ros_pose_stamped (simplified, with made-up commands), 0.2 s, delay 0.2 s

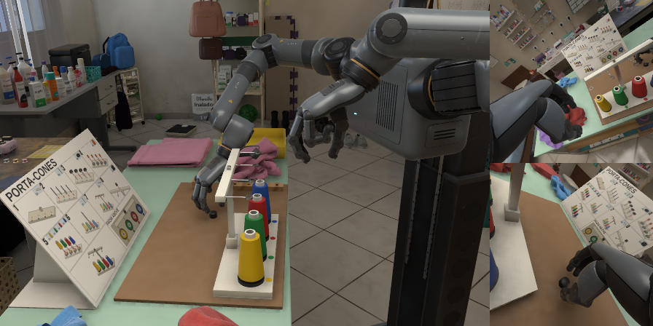R 487 -209 48, 0 0 -100, 97 24 0, 34, tips 17 21 123, 26 72 124, 6 72 125, -13 40 66. L 390 218 341, 0 0 -100, -97 24 0, 34, tips 17 -21 124, 26 -72 124, 6 -73 125, -13 -40 66. Camera 749 888 623, -29 -88 -37, -95 32 -3
right_pose: {position: {x: 0.4872, y: -0.2086, z: 0.0478}, orientation: {x: -0.617, y: -0.787, z: -0.001, w: 0.002}}
right_gripper: {position: 0.0344}
right_thumb: {thumb_x: 0.0166, thumb_y: 0.0213, thumb_z: 0.1233}
right_index: {index_x: 0.0258, index_y: 0.0722, index_z: 0.1243}
right_middle: {middle_x: 0.0056, middle_y: 0.0720, middle_z: 0.1249}
right_ring: {ring_x: -0.0131, ring_y: 0.0404, ring_z: 0.0664}
left_pose: {position: {x: 0.3904, y: 0.2185, z: 0.3406}, orientation: {x: 0.616, y: -0.788, z: 0.001, w: 0.001}}
left_gripper: {position: 0.0343}
left_thumb: {thumb_x: 0.0166, thumb_y: -0.0214, thumb_z: 0.1235}
left_index: {index_x: 0.0258, index_y: -0.0718, index_z: 0.1244}
left_middle: {middle_x: 0.0056, middle_y: -0.0726, middle_z: 0.1251}
left_ring: {ring_x: -0.0131, ring_y: -0.0401, ring_z: 0.0663}

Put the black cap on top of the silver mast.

right_pose: {position: {x: 0.4873, y: -0.2085, z: 0.0444}, orientation: {x: -0.617, y: -0.787, z: -0.001, w: 0.001}}
right_gripper: {position: 0.0282}
right_thumb: {thumb_x: 0.0166, thumb_y: 0.0253, thumb_z: 0.1233}
right_index: {index_x: 0.0258, index_y: 0.0682, index_z: 0.1243}
right_middle: {middle_x: 0.0056, middle_y: 0.0660, middle_z: 0.1239}
right_ring: {ring_x: -0.0133, ring_y: 0.0404, ring_z: 0.0666}
left_pose: {position: {x: 0.3906, y: 0.2182, z: 0.3405}, orientation: {x: 0.616, y: -0.788, z: 0.001, w: 0.001}}
left_thumb: {thumb_x: 0.0167, thumb_y: -0.0213, thumb_z: 0.1235}
left_index: {index_x: 0.0262, index_y: -0.0718, index_z: 0.1244}
left_middle: {middle_x: 0.0056, middle_y: -0.0727, middle_z: 0.1251}
left_ring: {ring_x: -0.0133, ring_y: -0.0405, ring_z: 0.0660}
